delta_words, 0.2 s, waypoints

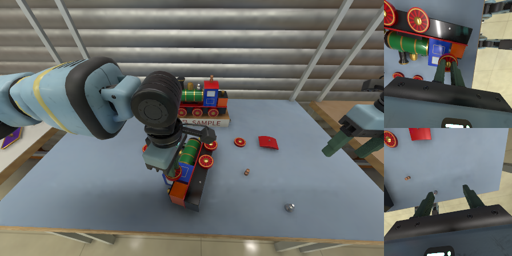R 375 271 204, -1 100 0, 100 1 -4, 70. L -50 326 190, 1 100 -1, -33 -1 -95, 14. Base. Camera 450, 0 69 73, 100 0 0

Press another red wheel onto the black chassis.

R right 0 open 1 L right 53 near 10 tipright 1 close 14
